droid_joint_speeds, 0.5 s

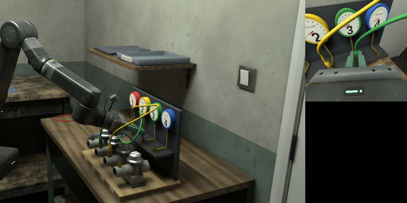R joints 15 41 74 88 33 -103, 760 -61 176, 87 34 -36, 36 -93 0, 11. Torso joints 432. Base. Camera 954 -1321 648, -12 96 -27, 99 13 5

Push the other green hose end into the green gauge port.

[0.03, 0.06, 0.04, 0.23, 0.05, -0.25, 1.00, 0.000, 0.000, 0.000, 0.000]
